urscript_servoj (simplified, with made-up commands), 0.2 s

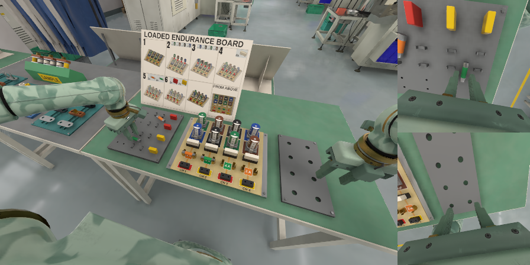R joints 81 62 -76 119 120 -114 94, 418 -284 103, 0 0 -100, 0 -100 0, 49. L joints 85 73 -94 108 108 -91 -34, 426 391 36, 0 1 -100, -99 13 0, 24. Torso joints 323. Base. Head 17 50. Camera 145 23 495, 62 19 -76, 29 -96 0
right: servoj([1.4060, 1.0888, -1.3210, 2.0838, 2.0979, -1.9908, 1.6353])
right: rq_move(141)
left: servoj([1.4896, 1.2736, -1.6359, 1.8900, 1.8881, -1.5953, -0.5934])
left: rq_move(200)
set_torso([0.323])
set_base([0.000, 0.000, 0.0000])
set_head([0.2992, 0.8673])

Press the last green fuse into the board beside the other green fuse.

left: servoj([1.4625, 1.2673, -1.6425, 1.8837, 1.8500, -1.5566, -0.5751])
set_base([0.000, 0.000, 0.0001])
